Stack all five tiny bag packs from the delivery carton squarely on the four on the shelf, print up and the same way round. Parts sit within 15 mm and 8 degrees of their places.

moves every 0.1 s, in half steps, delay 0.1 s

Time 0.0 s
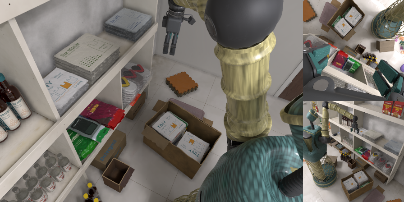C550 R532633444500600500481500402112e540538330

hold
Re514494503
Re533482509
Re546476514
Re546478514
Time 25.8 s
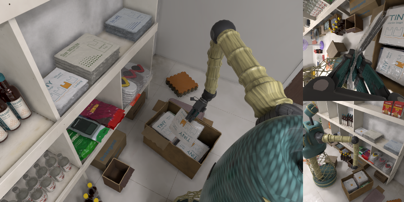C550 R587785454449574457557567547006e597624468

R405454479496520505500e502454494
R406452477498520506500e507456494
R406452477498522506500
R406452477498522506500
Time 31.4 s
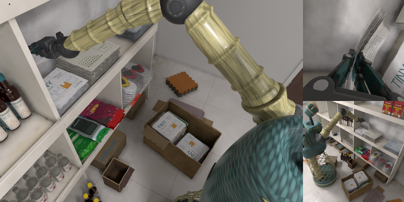C550 R378644440414534539531594486006e525561388

hold
hold
R503512499
R503528497
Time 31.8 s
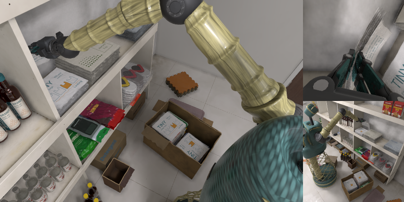C550 R378644441414534539531594486006e525561389

R506538496
R508542495
R516544493
R524546488498500499500
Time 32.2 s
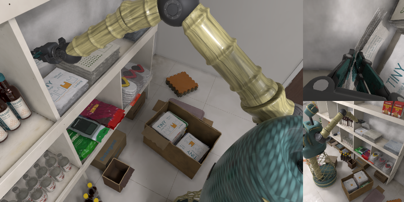C550 R379652440415534539531594486006e523564390

R537548482497500497500
R547550479498500495500e511494511
R552552477498500493500e511494511
R550552476497500492500
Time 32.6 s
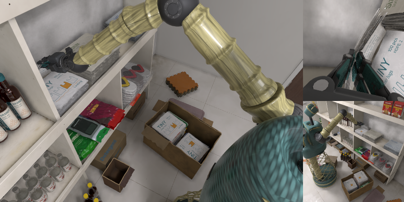C550 R386663437415537538534593484006e524564393

R548552476497500492500
R547552477497500492500
R545550479495500490500
R541546482495500490500e502500505
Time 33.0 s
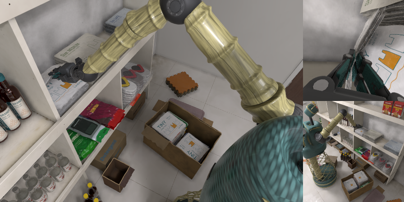C550 R397675432418543537539590482006e526563394

R537544482497500492500
R534546483497500492500
R531542486497500492500
R527536487497500492500
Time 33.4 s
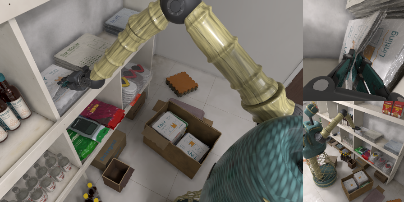C550 R405685428421549536545587480006e526564394

R516520491
R508508497499500497500
hold
hold
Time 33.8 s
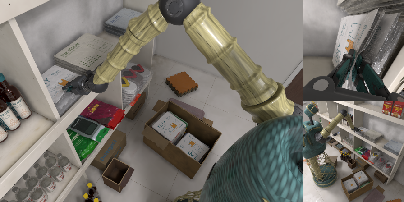C550 R409691426423553535548585478006e525564394

hold
R500498500
hold
R499498502
hold
R500500500
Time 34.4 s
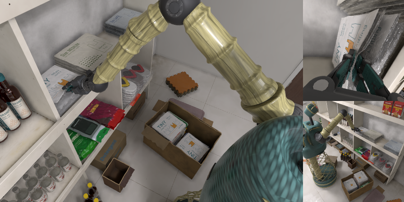C550 R409690427423553535548585478006e525564394

hold
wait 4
R505504498
R508506497
R505506498
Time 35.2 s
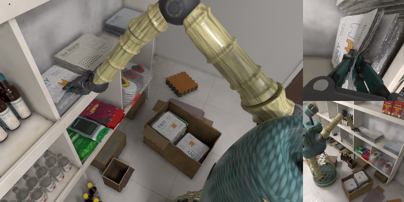C550 R410691426423553535548585478006e525564394

R503502499500498500522
R500498500
R500492500
R500488500
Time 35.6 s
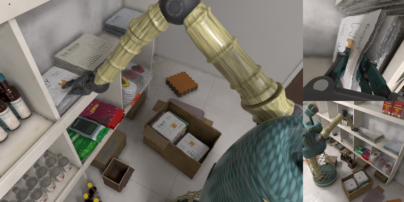C550 R410691426422553535548585479028e526565395

R503490497
R519490490e512486502
R536492484e518478503
R544490481e521474502
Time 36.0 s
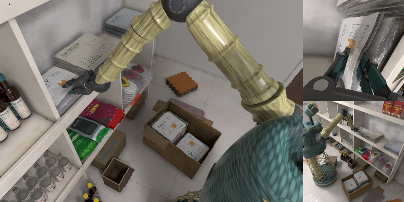C550 R413689425423553535548585479028e527562395

R545490477498500499518e522472498
R549478478499502497500e531460493
R557466481498502495540e539448487
R557450486497500492532
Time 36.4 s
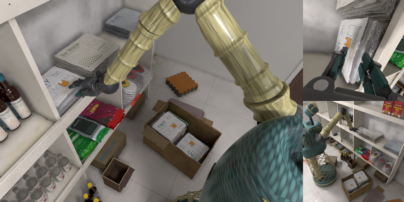C550 R425685420424554535549584477065e535552394

R554440487495500490534
R552438488494500487500
R549440489494500487529
R542450492495500490500
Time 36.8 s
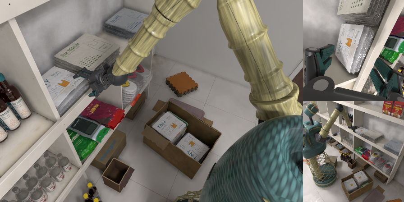C550 R436673418427561533555580475102e543541388

R529464496497500492500
R516482498
hold
hold
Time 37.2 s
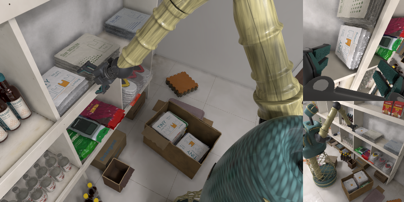C550 R441667417430564531559577473112e551533383

hold
R515522506e504510529
R534546513
R550568519497500501500
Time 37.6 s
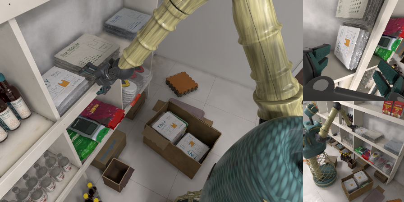C550 R443670417430564532559577473112e551534385

R558580522496498500500
R560584521e513552599
R560584523497498501500e515556596
R562584522496498500500e514560591
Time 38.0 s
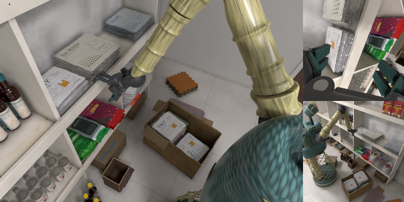C550 R456687422430565530559576473112e553543403

R562582522e516562587
R562582522498498499500
R562584522498498499500
R562582522496496499500
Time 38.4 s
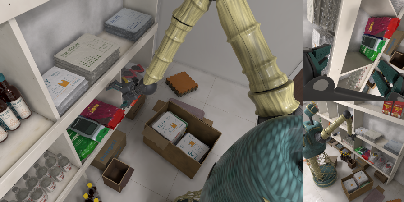C550 R469706428429565527559576472112e556556422

R565582521496496499500e534572579
R567580521496494499500
R567578521497492497500
R567578520498490495500e541566561
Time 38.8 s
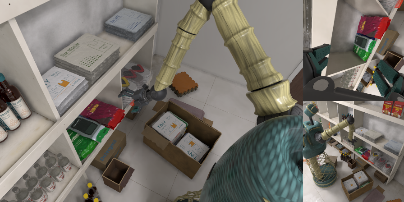C550 R484724433429567523561574472112e562571438

R570578518498490495500e546568558
R572576519498490495500e549566555
R572574519496488494500
R573574517497488492500
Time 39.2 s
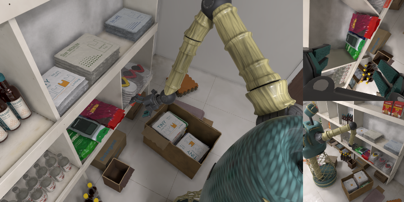C550 R499741437430570517566571476112e572586451

R575574518499488491500
R575574518499486491500e552558537
R575572518499484491500
R577572517499484491500
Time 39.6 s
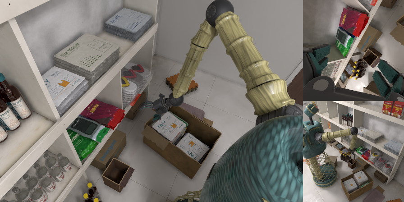C550 R515757441434574509573567483112e582599460

R575572516499484491500
R575570516499484491500e561558526
R577570517500482489497e558552522
R579570518500482489500e553550518
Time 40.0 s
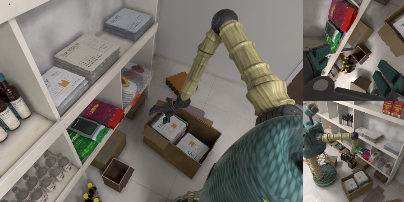C550 R532774445438579501578562492111e594612466

R577568517500480489500e550550515
R580568516502480488500e549550512
R580568516502480488500
R580568516502480488500
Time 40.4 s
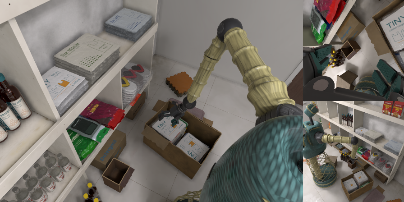C550 R549789449446584493583555505109e605623469

R580568516502482488500
R580568516504482489500
R579568518504480489500
R579566518504480489500e490548498
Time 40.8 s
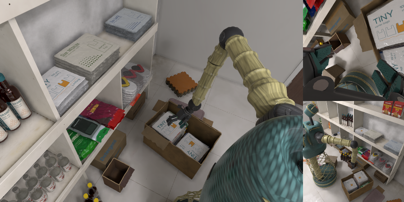C550 R567804453454588487586548519109e611634470

R579568518504480489497e486550497
R581568518504480489500e474554494
R582568516506480490500
R579566518506480490500
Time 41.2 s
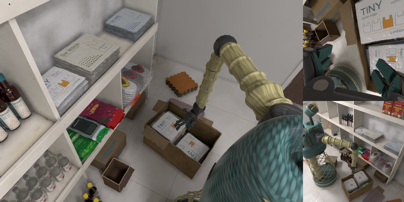C550 R585820457463592483585540534106e608645470

R579566518507480488500
R579566518508480490500
R580568516508480490500
R581568518508482490500e508570486
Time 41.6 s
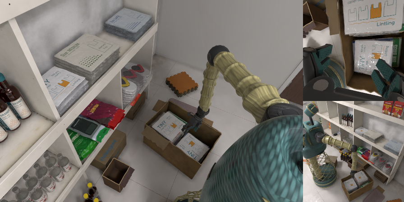C550 R602835461473595483581532549106e603659467

R579568518508482490500e513570483
R581566518508480490500
R577564517510480491500
R569558516509482493500
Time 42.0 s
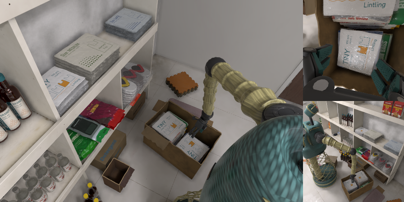C550 R619850465482597484575524562106e604675463

R555546513507486494500
R539532509506490496500
R526520506506494496500
R514510503
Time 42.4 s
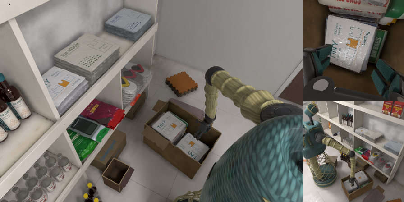C550 R630860467487598487569519570106e606688459

hold
hold
hold
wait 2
R501498498
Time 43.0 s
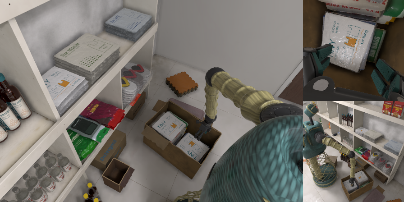C550 R631861467488598488569517570106e607689458

hold
hold
hold
R500528500503500497500
R500560500507500494500
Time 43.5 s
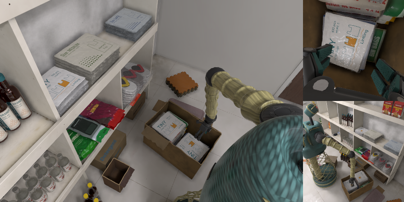C550 R632861467488599488569517570106e607689458

R501584496507498492500e495584453
R502594501510498491500
R504592501513500490500
R502582501510500491500
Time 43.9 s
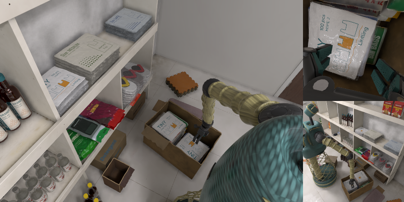C550 R632877467493599492569510572106e605706448

R502564501507500494500
R500550500505500498500
R502540501
R501534498502500501485
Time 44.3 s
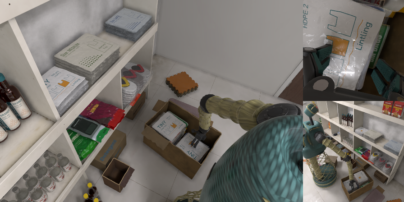C550 R632892468498600496570504572106e605723435

R496520494
R491506490503500499470
R492502488
R485508483501500498490
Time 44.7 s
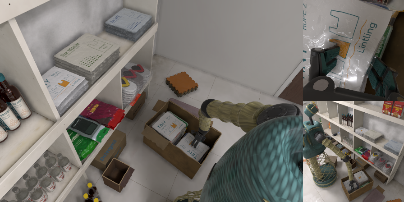C550 R632894467496600496570505572079e606726432

R486508482500500500490
R483508478499500502490
R482508480497500501490
R481510478495500502490e497504497
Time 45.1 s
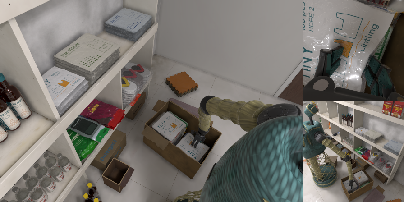C550 R630893465496600497570505572068e604723435

R481510478495500502490e500506496
R482510480497500503490e497506492
R482510480497500503490e493510491
R484510481497500503490e492508493
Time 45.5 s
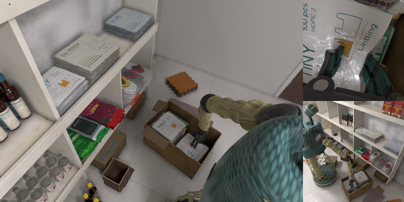C550 R629892464495600495569507572058e604721436

R485508483497500503490e494506493
R484506485497500503490e496506494
R484508485495502502490e494508493
R485510483495502502490e495510492
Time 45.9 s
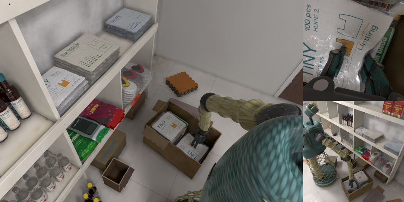C550 R629891464495600495569507572046e604720437

R490510487497502501490e497510490
R498508495500502500490e501508492
R500510494500500500490e501510492
R503508497500500500490
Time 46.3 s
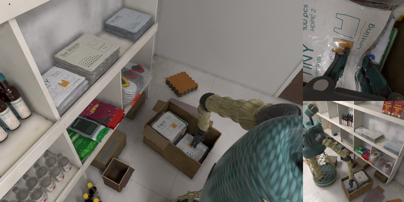C550 R626891462494600494569509572027e603720437

R503508497501502498490
R501508496501500498490
R501508498501500498491
R503508499501500498493
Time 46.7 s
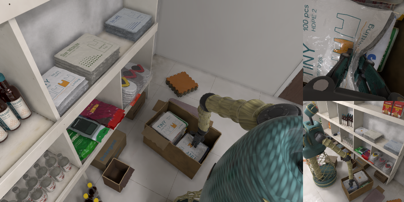C550 R627891462493600493569510571013e603720437

R503508499501500498494
R503506499
R501506498
hold
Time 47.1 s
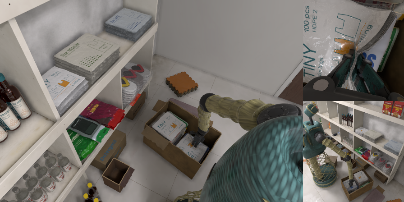C550 R627891462493600493570510571006e603720437

hold
hold
hold
hold
hold
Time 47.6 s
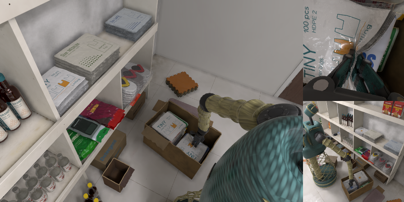C550 R627891462493600493570510571005e603720437

hold
R501480498
R501454498
R500438500499498502500
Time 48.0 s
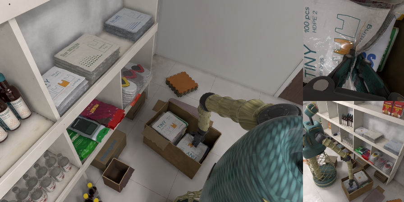C550 R627889462493600493570509571005e603718439

R499428497497498503500
R499412497491500507500e510410557
R497402497487500512500e513406556
R499394497483500515500e512406552
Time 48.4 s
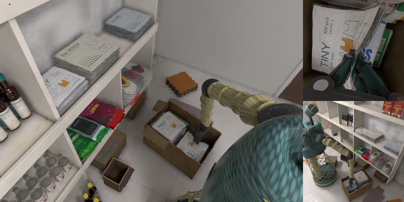C550 R626874462491599491569513571004e605701452

R497390497481500516500e511406545
R499386497480500518500
R498386495480500518500
R498386495478500517500
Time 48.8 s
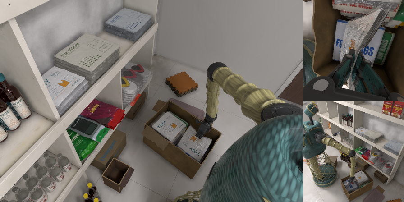C550 R626851462479596479566529569004e608680462

R497386497478500517500e514418525
R497386497480500518500
R497388497480500518500
R488388493480502518500
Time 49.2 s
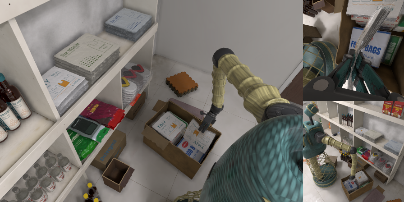C550 R626827461467589467562546564004e612660468

R478392491480504518500
R456402487483508515500e503430508
R441416486487510512500e496434505
R458448488491508507500e499460502
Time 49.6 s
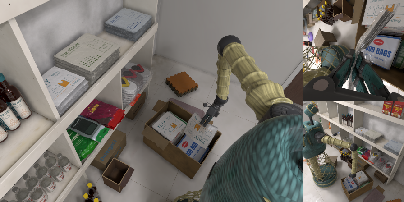C550 R621804460456580458557561555004e613643470

R483480494e500488500
Re500506500
hold
R500498500499500502500
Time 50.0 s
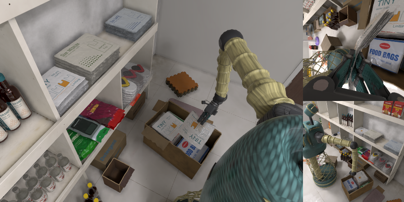C550 R615798458452577457557564551004e612638470

hold
hold
hold
R458478488499508502500
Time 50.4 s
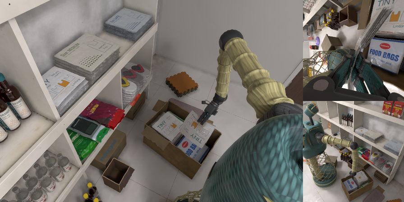C550 R615798459452576457557565551004e612638470

R417458481497516503500
R399448478496518505500
R401448474496518505500
R401450474498520506500e497454497
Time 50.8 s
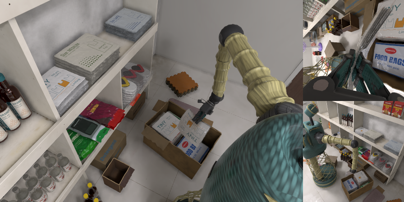C550 R601791456447575460560566544004e609629470

R402452477499520504500e501458496
R404454478496518505500e501462496
R403454480496518505500
R406456483498518506500
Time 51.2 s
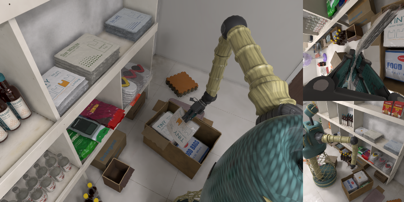C550 R579781450440573467564569534004e608618469

R406456483498518506500
R407454479498520506500
R404450478498520506500
R402450475498518506500e508476497
